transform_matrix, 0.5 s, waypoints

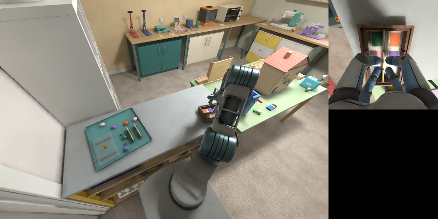R 405 -485 874, 0 0 -100, 56 -83 0, 24, tips 0 -21 157, 21 0 158, 0 22 157, -22 0 158. Base. Head -25 49. Camera 11 130 1564, 60 -28 -75, -43 -91 0
matrix: 0.826 0.563 -0.001 0.405 0.563 -0.826 0.001 -0.485 0.000 -0.001 -1.000 0.874; gripper: 0.024; thumb: 0.000 -0.021 0.157; index: 0.021 0.000 0.158; middle: 0.000 0.022 0.157; ring: -0.022 0.000 0.158
base: 0.000 0.000 0.000
head: -0.439 0.849

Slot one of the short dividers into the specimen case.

matrix: 0.704 0.698 0.133 0.417 0.711 -0.694 -0.115 -0.420 0.013 0.176 -0.984 0.918; gripper: 0.040; thumb: 0.000 -0.030 0.157; index: 0.029 0.000 0.158; middle: 0.000 0.029 0.157; ring: -0.029 0.000 0.158
